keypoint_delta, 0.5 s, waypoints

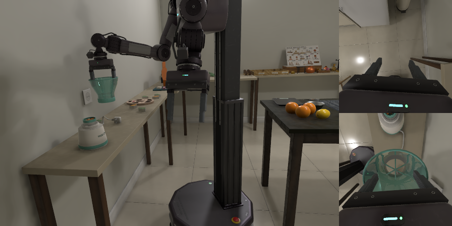R -343 133 1126, 0 100 0, -99 0 14, 100. L 33 168 563, -12 94 -32, -94 -1 34, 76. Base. Camera 383, -2 26 96, 100 6 0

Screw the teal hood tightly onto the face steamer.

R500500501505499499495499500 L500500501 B500500516
